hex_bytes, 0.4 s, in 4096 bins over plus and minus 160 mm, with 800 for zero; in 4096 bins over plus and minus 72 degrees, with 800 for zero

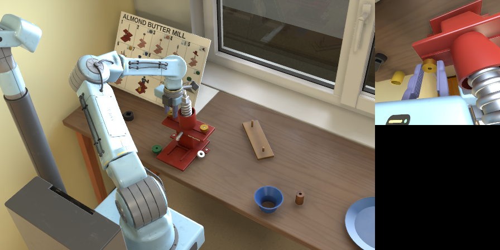R -133 1169 1307, -8 99 -9, 75 0 -66, 27. Camera 1295, -5 68 73, 100 7 0

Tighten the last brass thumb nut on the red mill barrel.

7D97FF80582C7FF974FFF
